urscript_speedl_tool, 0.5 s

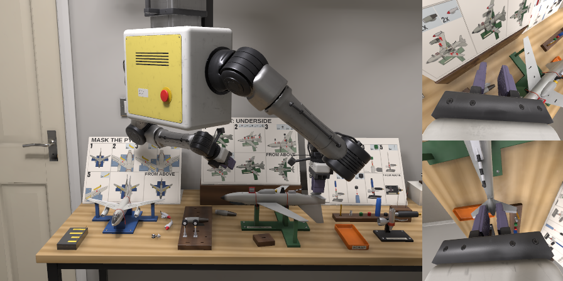R 392 490 1444, -2 100 -1, 0 1 100, 17. L 71 438 1591, 60 60 53, 70 -8 -71, 25. Base. Camera 643, 0 21 98, 100 0 0

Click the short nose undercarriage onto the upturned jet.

speedl(in_tool([0.003, 0.000, -0.095, 0.00, 0.00, 0.00]), a=5) # right
rq_move(210) # right
speedl(in_tool([-0.182, 0.063, -0.120, -0.03, -0.59, 0.33]), a=5) # left
rq_move(187) # left
set_base([0.000, 0.000, 0.000])
